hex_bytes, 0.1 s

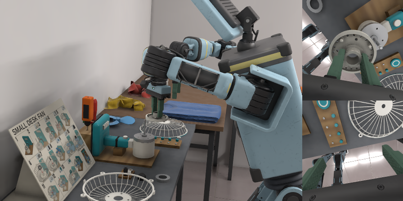R 143 501 2028, 0 100 0, 19 0 98, 110. L 49 516 1733, 0 100 0, -55 0 83, 30. Base. Camera 734, 1 26 97, 100 -5 0

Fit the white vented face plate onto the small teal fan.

8008008008008008000008338C9812800800800D23800800800
